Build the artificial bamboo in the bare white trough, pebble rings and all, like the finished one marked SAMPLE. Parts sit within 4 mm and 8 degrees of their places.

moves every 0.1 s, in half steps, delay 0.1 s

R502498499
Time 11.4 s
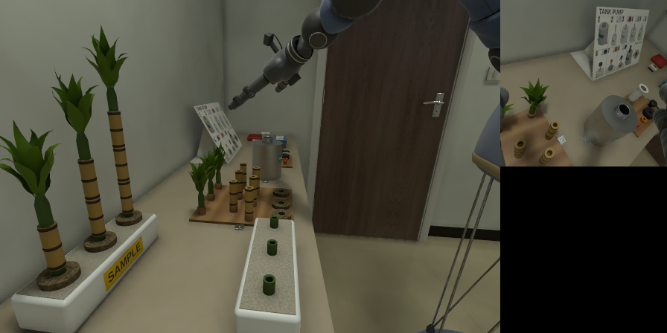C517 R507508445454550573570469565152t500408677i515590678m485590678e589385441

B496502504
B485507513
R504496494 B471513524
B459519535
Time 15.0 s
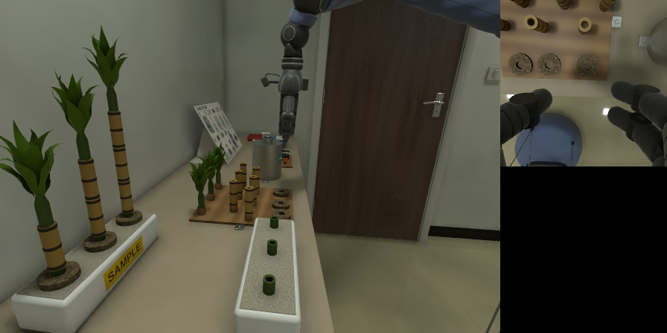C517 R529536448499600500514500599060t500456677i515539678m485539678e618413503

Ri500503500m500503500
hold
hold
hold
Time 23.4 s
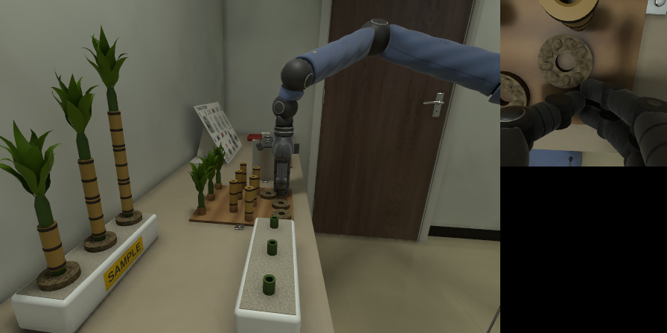C517 R528584448500600499514501599000t500491675i515505677m485505677e613458506

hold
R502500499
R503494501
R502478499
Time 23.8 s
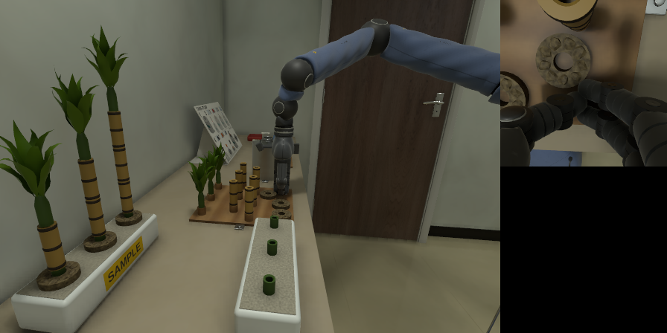C517 R528584448500600500514500599000t500492675i515504677m485503677e613458506

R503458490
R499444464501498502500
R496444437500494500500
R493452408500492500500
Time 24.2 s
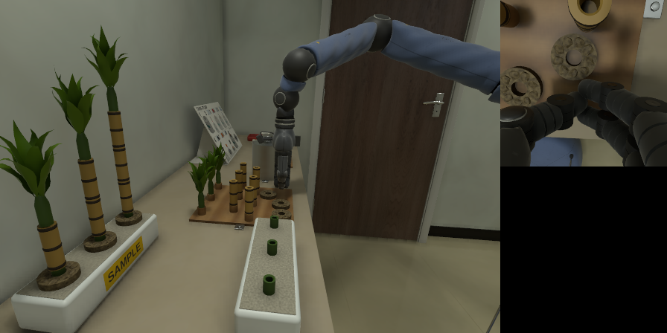C517 R527576444500600500513500599000t500492675i515504677m485503677e614455504

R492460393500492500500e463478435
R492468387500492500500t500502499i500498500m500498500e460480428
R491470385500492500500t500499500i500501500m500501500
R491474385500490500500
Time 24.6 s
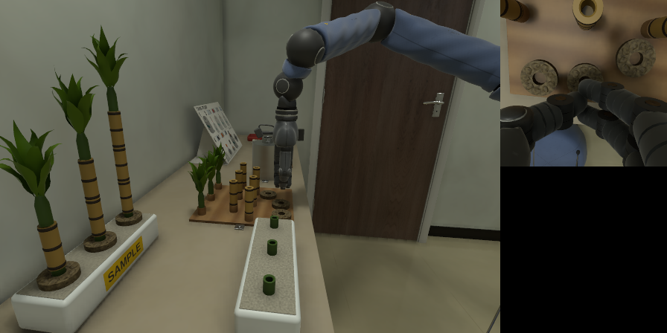C517 R525568422500600500507500600000t500492675i515504677m485504677e608449491

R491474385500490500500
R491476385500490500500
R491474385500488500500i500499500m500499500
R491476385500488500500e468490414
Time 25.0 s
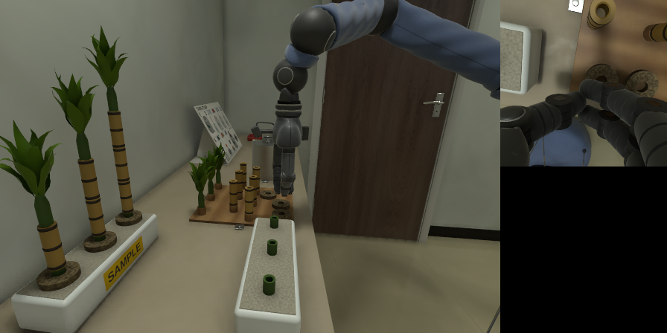C517 R523563399500600500500500600000t500491675i515505677m485505677e600447475

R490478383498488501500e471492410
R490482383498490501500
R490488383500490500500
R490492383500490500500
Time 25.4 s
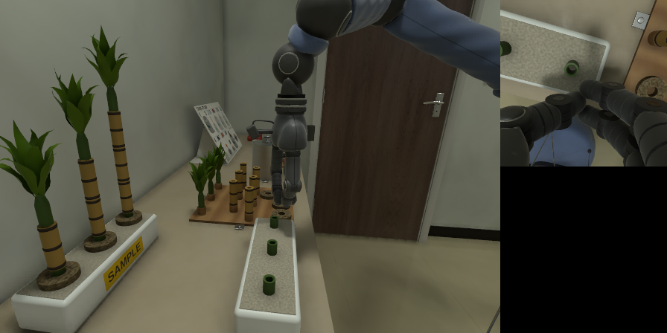C517 R521560375501600500491500600000t500491675i515505677m485505677e594444456

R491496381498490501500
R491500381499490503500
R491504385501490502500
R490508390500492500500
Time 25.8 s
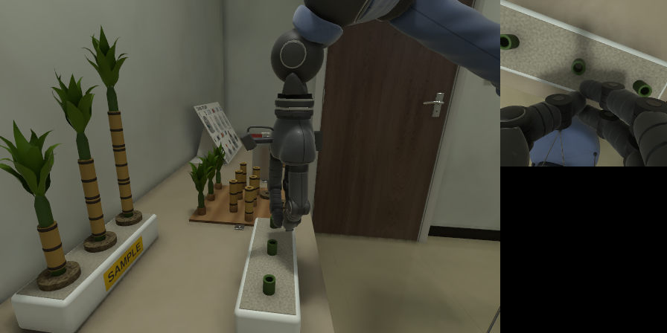C517 R518560347500600500483500599000t500491675i515505677m485505677e588446429

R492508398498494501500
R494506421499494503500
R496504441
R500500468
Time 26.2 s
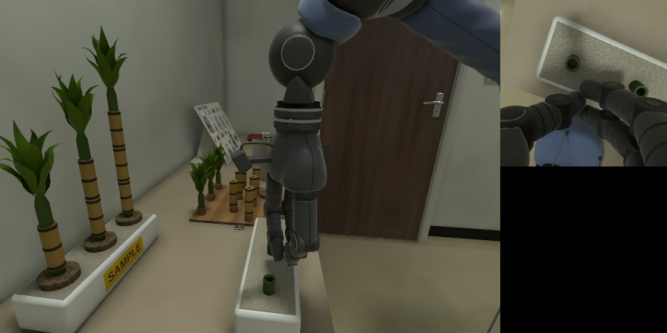C517 R517561330500600500479500598000t500491675i515505677m485505677e586449413

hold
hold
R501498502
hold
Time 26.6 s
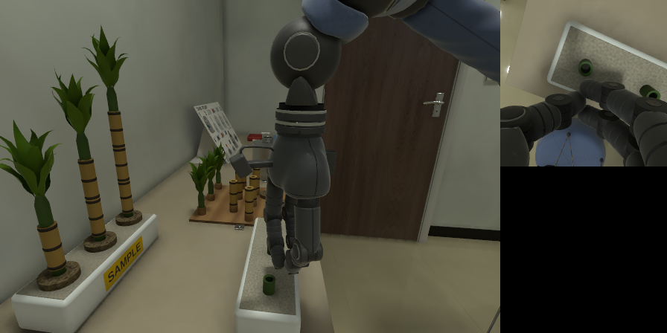C517 R517561329500600500479500598000t500491675i515505677m485505677e586450412

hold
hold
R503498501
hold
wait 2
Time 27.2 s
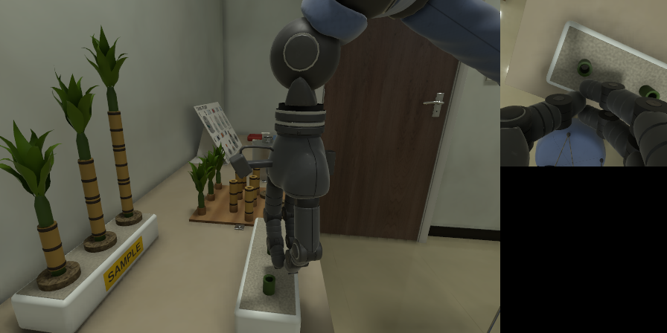C517 R517562329500600500479500598000t500491675i515505677m485505677e586450413

R503496518t500498501i500503501m500503501
R503494540500502500500t500485502i500515502m500515502
R503488568500504500500t500472502i500531502m500531502
R505486584500506500500t500476500i500527500m500526500
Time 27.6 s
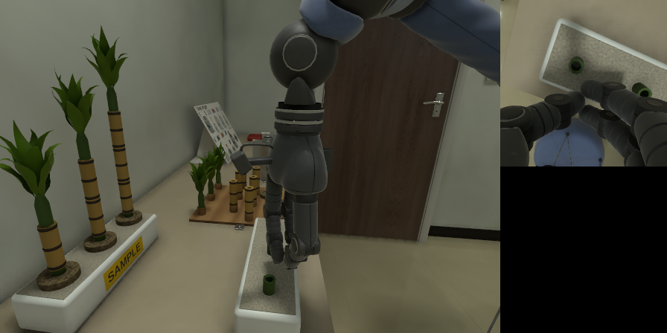C517 R517561333500600500480500598000t500488676i515508678m485508678e586449417

R508486600500506500500t500479499i500521499m500521499
R511490608499508498500i500513499m500514499e513486592
R513496609499510498500
R516500610502510499500i500505500m500505500
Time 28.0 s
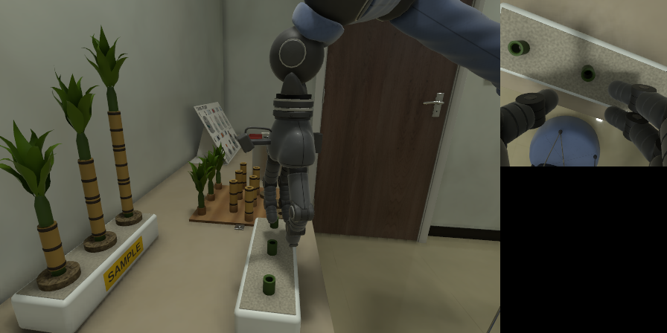C517 R518559356500600499485501599057t500459676i515538678m485538678e590445440

R518508609502510499500
R520508608502510499500
R519510607502510499500
R520510608500510500500
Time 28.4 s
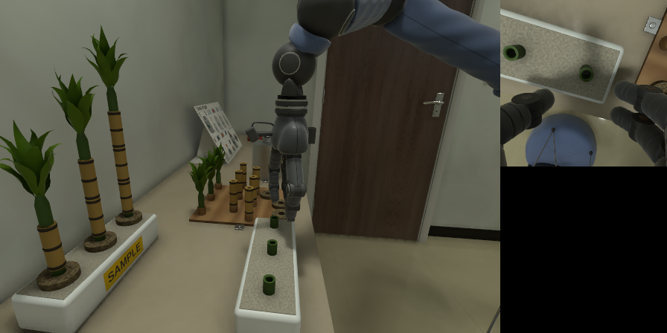C517 R521561376500600500492500600061t500457676i515541678m485541678e593445456

R519512607500510500500
R516514610502510499500
R513514607501510497500e530510570
R506514607502510499500e531510567
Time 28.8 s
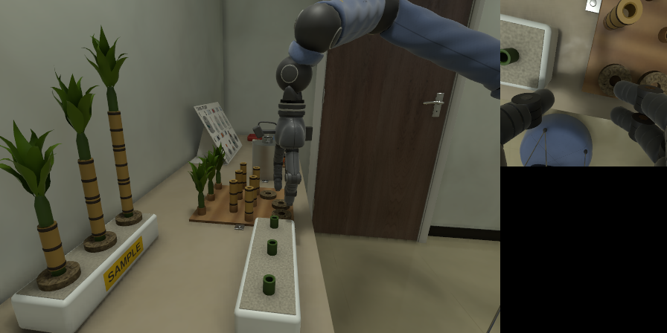C517 R525564402500600500500500600061t500457676i515541678m485541678e601447479

R500512608502510499500e530514565
R492512609500510500500e526516559
R479514605500510500500
R469514601502508499500
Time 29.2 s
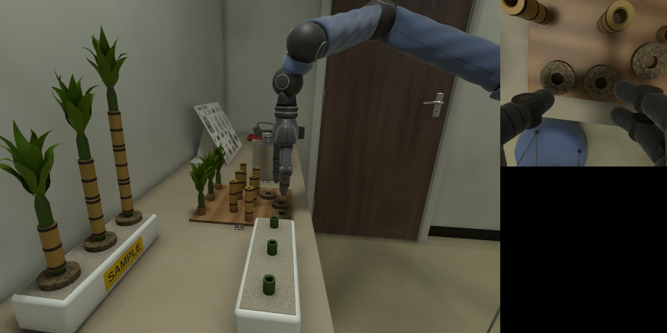C517 R524567422500600499506501600061t500457676i515541678m485541678e607448489

R466518587502506499500
R469522568
R482528542503504501500
R492530518
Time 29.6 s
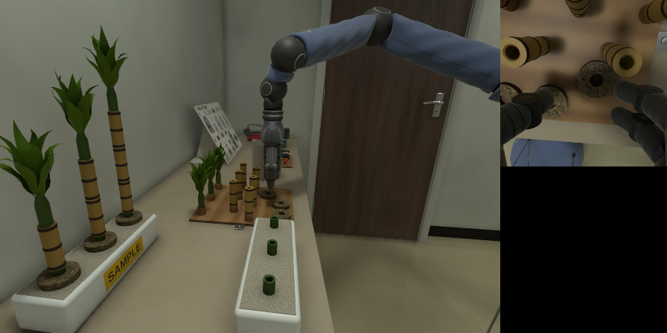C517 R518571441501600499511501599061t500457676i515541678m485541678e608453495

R499520503
hold
hold
hold
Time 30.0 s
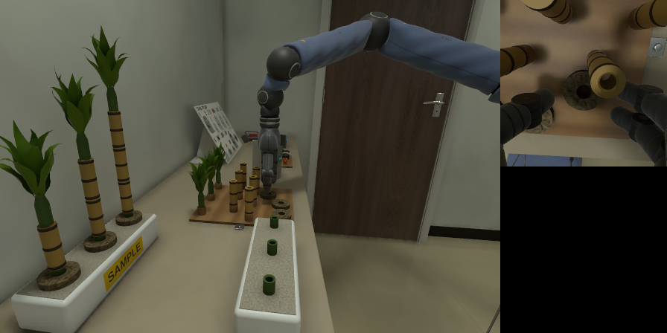C517 R516576444501600500512500599061t500457676i515541678m485541678e607455496

hold
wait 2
R500496496
hold
hold
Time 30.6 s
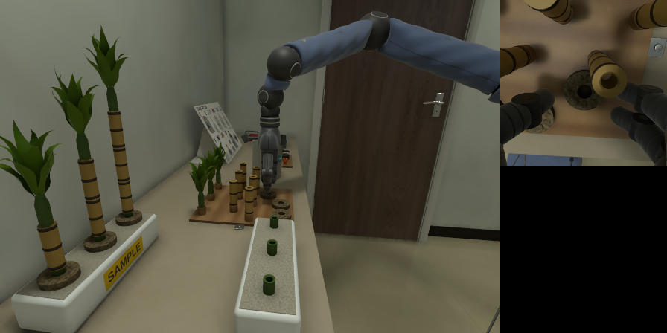C517 R516576443501600500512500599061t500457676i515541678m485541678e607455496

hold
R502514499
R501532497
R501540497
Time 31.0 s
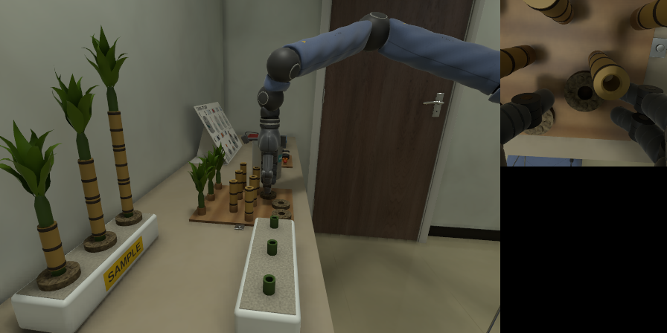C517 R516579443501600500512500599061t500457676i515541678m485541678e606457496

R501532497
R504516499
R504502499499500503500
Rt500505500i500495500m500495500
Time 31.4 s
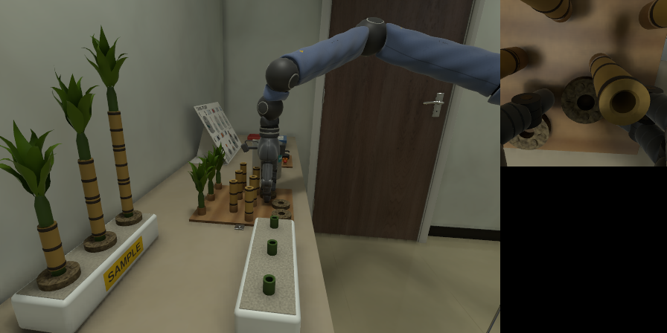C517 R516583443500600500512500599061t500457676i515541678m485541678e606459496

hold
hold
Rt500505500i500495500m500495500
Rt500505500i500495500m500495500
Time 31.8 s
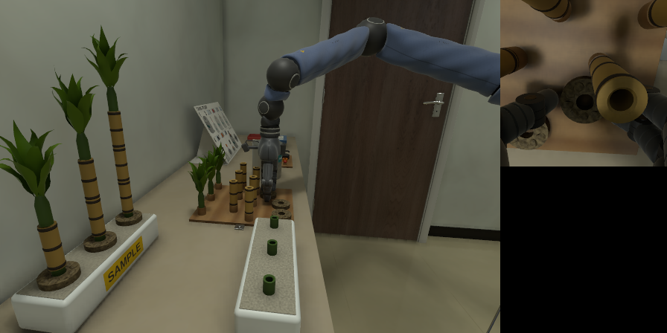C517 R516583443500600500512500599053t500462676i515537678m485539678e606459496

Rt500505500i500495500
Rt500505500i500495500m500495500
Rt500499500i500500501m500495500
Rt500501500i500499500m500499500
Rt500505499i500496499m500497499
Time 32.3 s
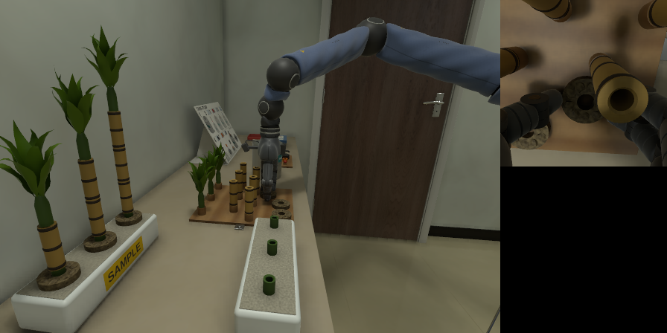C517 R516583443500600500512500599048t500465677i515534678m485536678e606460497

Rt500511498i500493499m500494499
Rt500513496i500490498m500491498
R502500499
R502496499t500512497i500490498m500490498
R501488497
R501476497
R503464497
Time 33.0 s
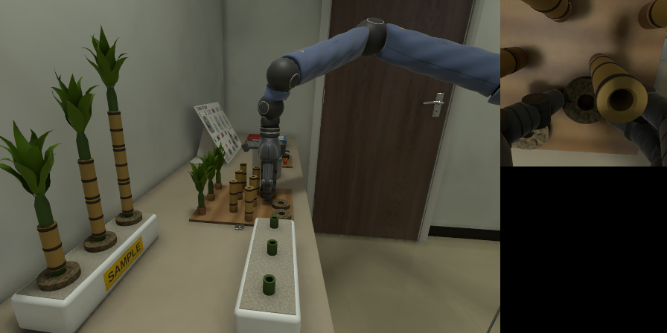C517 R516583443500600500512500599044t500468676i515533678m485535678e606459497

R504460499
R504468499
R501482497e496492489
hold
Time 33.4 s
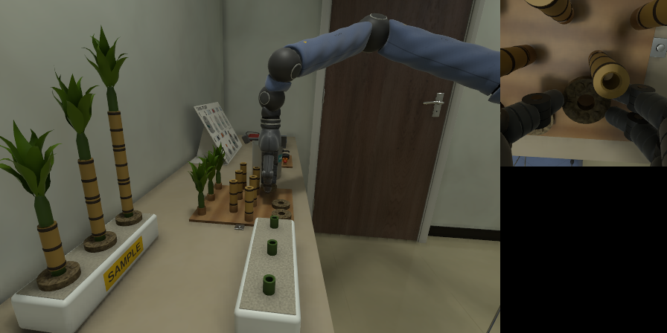C517 R517576443500600500512501599044t500468676i515533678m485535678e608455496

hold
hold
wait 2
R503496501
hold
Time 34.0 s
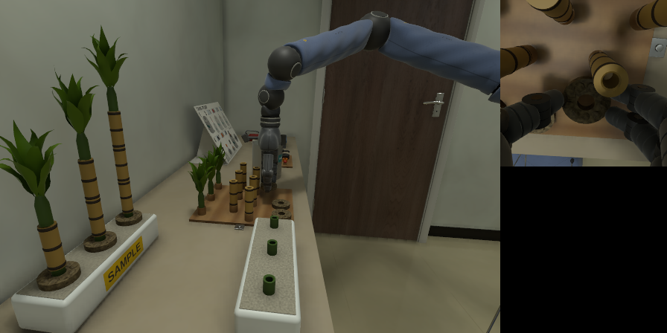C517 R516576443500600500512500599044t500468676i515533678m485535678e608455496

hold
R503498497
hold
R501494497
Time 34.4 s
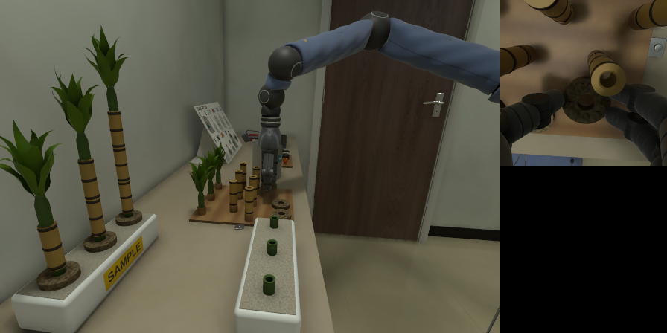C517 R517576443500600500512501599044t500468676i515533678m485535678e608455496

R501480491
R503468480500498500500
R507462452500496500500
R508464428502494499500
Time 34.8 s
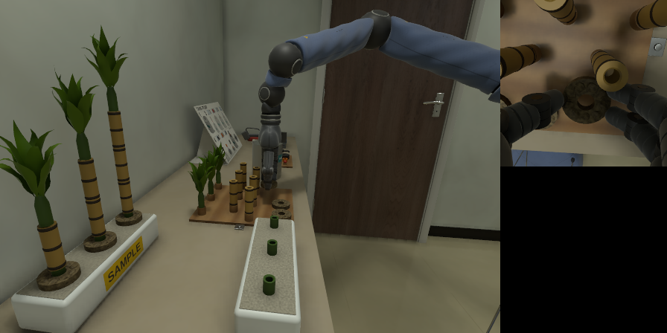C517 R517573442500600499512501599044t500468676i515533678m485535678e608453496

R508468406502494499500
R509474398500492500500
R509478393500492500500
R508480391500490500500e470488436
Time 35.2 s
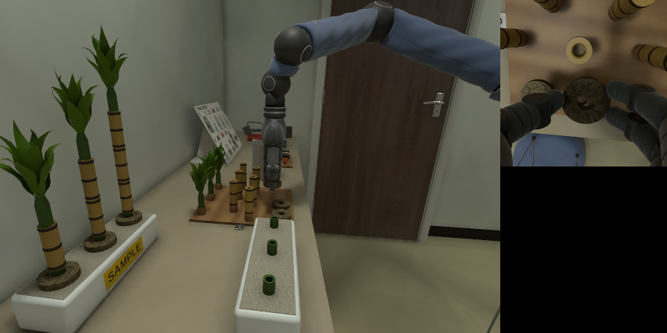C517 R518566422500600500506500600044t500468676i515533678m485535678e603449484

R508480389499490498500e471488432
R508480389499490498500e470492430
R504480391500490500500e470496430
R499480390498490501500e472494425
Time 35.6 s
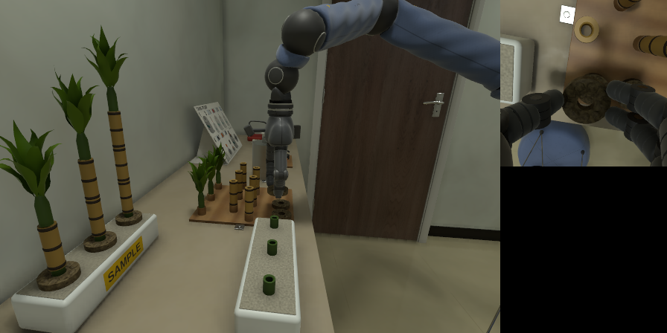C517 R520563402501600500500500600044t500468676i515533678m485535678e599446473

R498480391498490501500e473496422
R498478391500490500500
R496480392500490500500
R495484390500490500500
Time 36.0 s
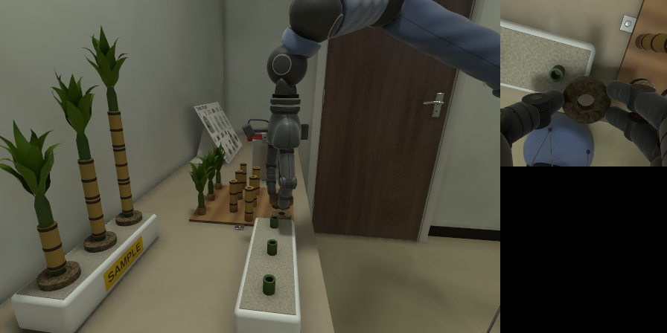C517 R519559377501600500492500600044t500468676i515533678m485535678e593444451

R495492390498490501500
R495496390499490503500
R498504391501490502500
R499508390500492500500
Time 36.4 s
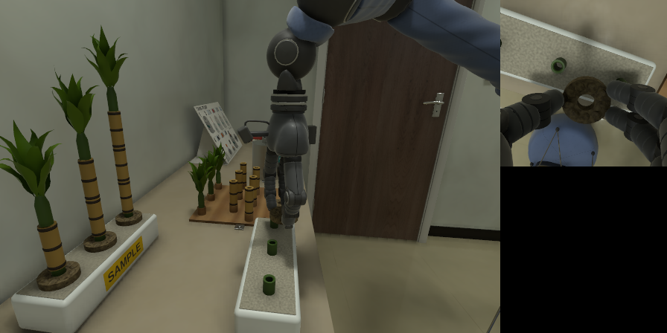C517 R517558354500600500485500599044t500468676i515533678m485535678e589445432

R500512397500494500500
R500512409498494501500
R502510428
R501506448
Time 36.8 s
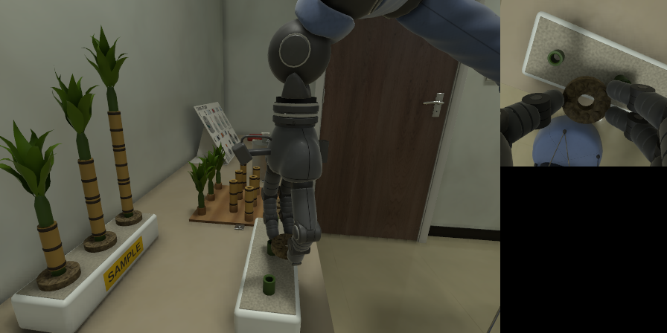C517 R517560336501600500480500598044t500468676i515533678m485535678e587448419

R500500472501498502500
hold
R502498499
R503498501
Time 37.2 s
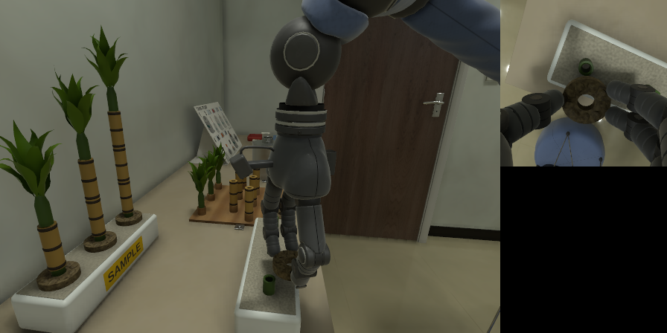C517 R517561328500600501479500598044t500468676i515533678m485535678e586449412

hold
hold
R494496496
R484496493
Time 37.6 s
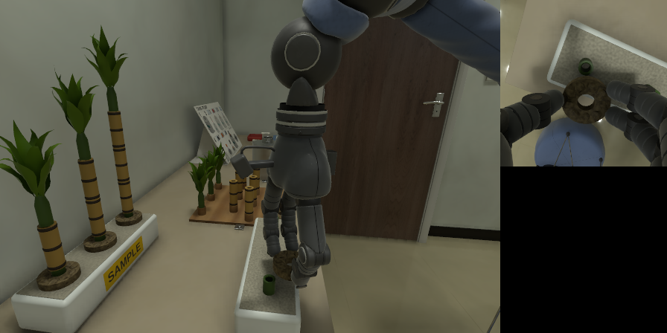C517 R517562329500600500479500598044t500468676i515533678m485535678e586449412

R475500493
R473502491
R475504491
R480506493
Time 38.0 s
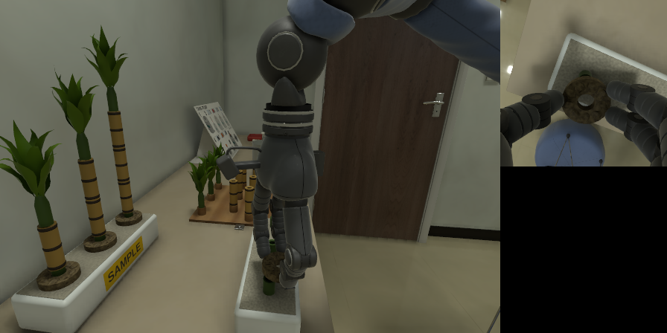C517 R512562327500600500479500598044t500468676i515533678m485535678e586451408

R490508496
R499508496
R502506499
R502504499
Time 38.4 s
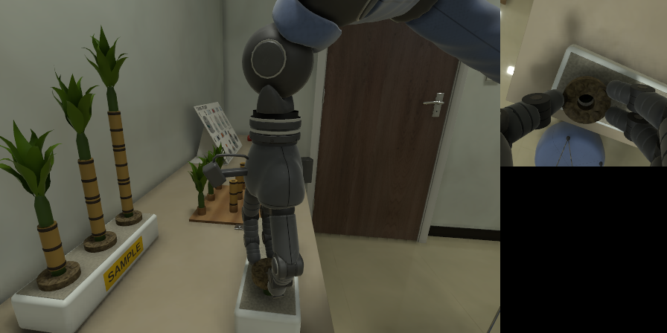C517 R509564326500600500479500598044t500468676i515533678m485535678e585453405

R502504499
R502504499
hold
hold
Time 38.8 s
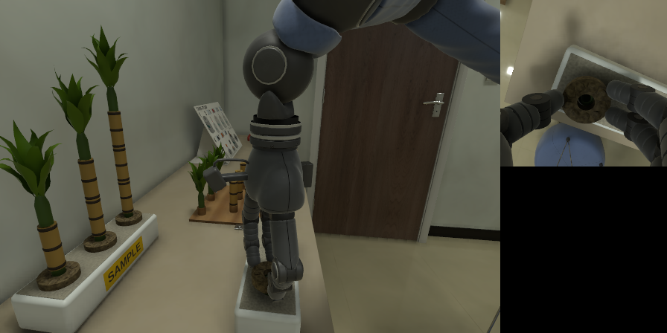C517 R509565326500600500479500598044t500468676i515533678m485535678e585454405

hold
R502504499
R502510499
R502516499
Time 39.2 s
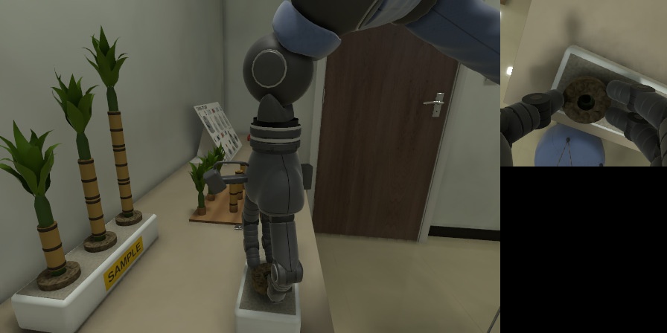C517 R509567326500600500479500598044t500468676i515533678m485535678e584455405

R502516499
R502514499
R502508499t500509498i500493499m500493499
Rt500503500i500498500m500498500
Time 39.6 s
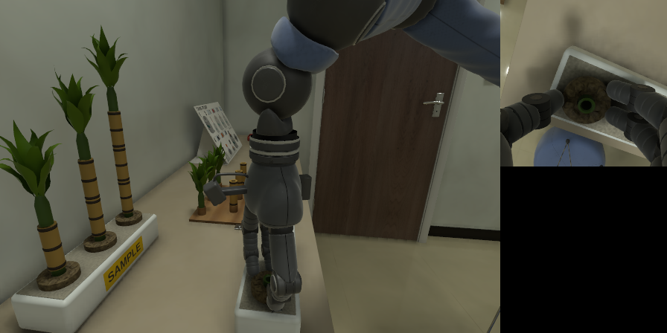C517 R509570326500600500479500598044t500467676i515533678m485535678e584457405

Rt500499500i500501500m500501500
Rt500498500i500502500m500502500
Rt500497500i500503500m500503500
Rt500496500i500504500m500504500
Rt500493500i500505500m500505500
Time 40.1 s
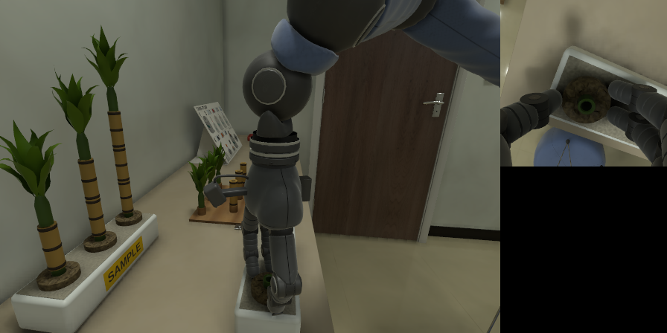C517 R509570326500600500479500598049t500465677i515536678m485537678e583457406

Rm500502500
hold
hold
hold
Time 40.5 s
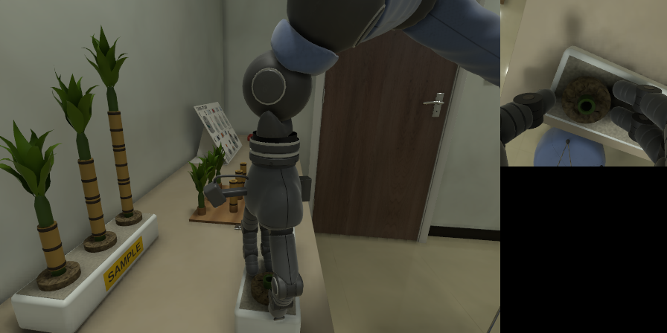C517 R509570326500600500479500598060t500458677i515540678m485541678e583457406

hold
R502494499
R502480499
R503462501
R505452513500498500500
R507452529t500499500i500501500m500501500
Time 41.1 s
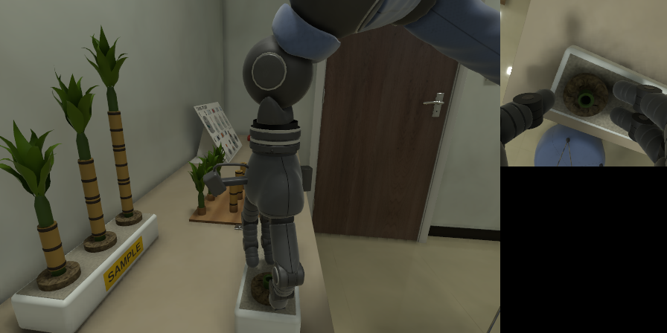C517 R509564327500600500478500598060t500458677i515540678m485541678e585453406

R510464558500494500500
R514476583500492500500
R518488600499490498500t500499500i500501500
R520494604499490498500
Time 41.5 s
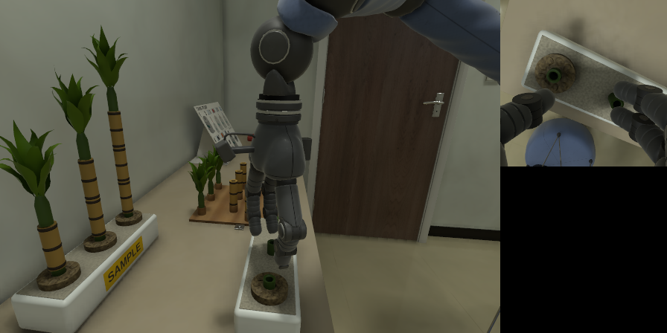C517 R511559340500600500474500597061t500458677i515541678m485541678e587448417

R521502606500488500500
R521506606500486500500
R519508607502486499500
R518508605501486497500e521490580
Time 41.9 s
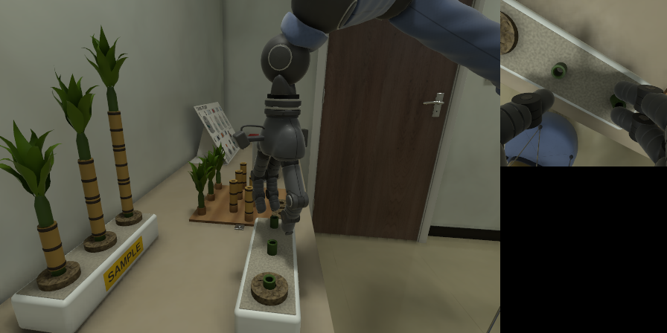C517 R515560363500600499465500594062t500457677i515541678m485541678e590444438

R519508602499486498500
R519508602500486500500
R520508604502486499500
R520508604502488499500
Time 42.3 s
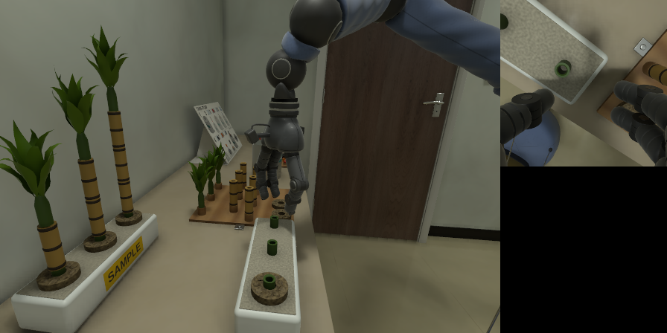C517 R519562385500600499456500590062t500457677i515541678m485541678e595442456

R519510602500488500500
R520512604500488500500
R518516605502488499500e531502567
R518520598502490499500e527504558
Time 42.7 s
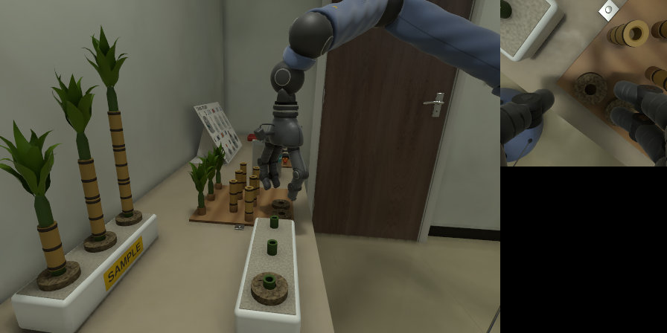C517 R523565407500600499448501585062t500457677i515541678m485541678e602441474

R515526587502490499500
R511532571500492500500
R506536543
R504534520502498499500
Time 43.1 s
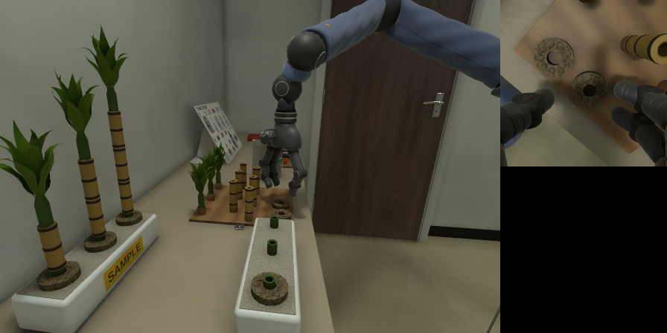C517 R525571424500600499443501582062t500457677i515541678m485541678e608443485

R503520501
hold
hold
hold
